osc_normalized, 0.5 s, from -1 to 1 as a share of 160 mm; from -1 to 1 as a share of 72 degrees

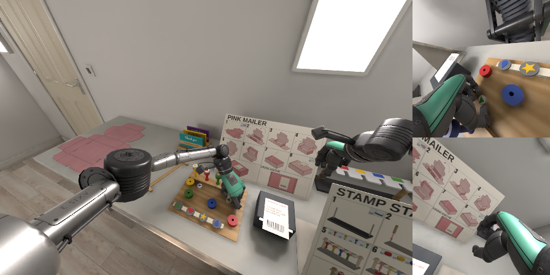R 486 -311 216, 1 1 -100, 95 -31 0, 35, tips 15 22 124, 24 72 125, 6 72 125, -10 40 66, -22 39 60. L 457 -29 6, 0 -1 -100, 74 67 -1, 19, tips 17 -23 107, 17 -71 108, 7 -43 74, -10 -40 66, -21 -39 59. Base. Head 9 31. Camera 119 14 570, 80 13 -58, 15 -99 -1

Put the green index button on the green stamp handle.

[0.000, 0.000, 0.000, 0.000, 0.000, 0.000, 0.27, 0.000, 0.000, 0.000, 0.000, 0.000, 0.000, 0.000, 0.000, 0.000, 0.000, 0.000, 0.000, 0.000, 0.000, 0.000, 0.000, 0.000, 0.000, 0.000, 0.000, 0.000, 0.79, 0.009, -0.037, -0.001, 0.003, 0.054, 0.001, 0.000, 0.000, 0.000, 0.000, 0.000, 0.000, 0.000, 0.000, 0.000, 0.000, 0.000, 0.000, 0.000, 0.000]
